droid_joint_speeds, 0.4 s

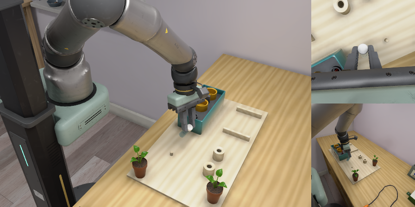R joints 121 52 65 134 -87 54 -62, 165 -374 96, -9 -19 -98, -93 38 1, 20. Torso joints 533. Camera -506 -671 722, 68 43 -60, 53 -85 0

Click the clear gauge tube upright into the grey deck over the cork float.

[-0.94, -0.17, -0.24, 0.18, -0.49, 0.93, 1.42, 0.86, 0.003]
